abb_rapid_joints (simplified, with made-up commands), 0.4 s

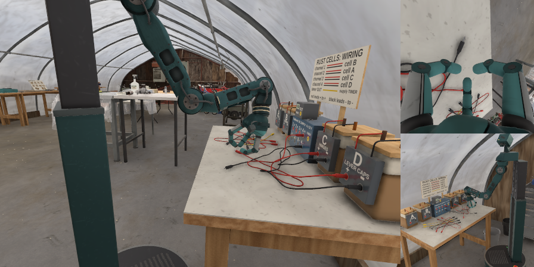R joints 26 22 87 -20 -112 -132, 389 -151 79, -28 43 -86, 1 90 44, 25, tips 0 -21 137, 18 10 136, -18 11 137. Torso joints 731. Base. Camera -135 -694 327, 52 81 -25, 84 -54 2
MoveAbsJ [26.4,21.5,86.6,-20.5,-112.1,-131.8], v10, fine, tool0;
g_MoveTo 25.4;
Set_thumb [0.0,-21.2,136.6];
Set_index [17.9,10.3,136.5];
Set_middle [-18.4,10.6,136.6];
Set_torso [731.1];
Set_base [0.0,0.0,0.0];

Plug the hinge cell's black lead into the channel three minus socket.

MoveAbsJ [15.2,22.4,79.3,-30.9,-103.4,-146.7], v150, fine, tool0;
Set_thumb [0.0,-21.1,136.6];
Set_index [17.2,10.0,136.2];
Set_middle [-18.4,10.3,136.7];
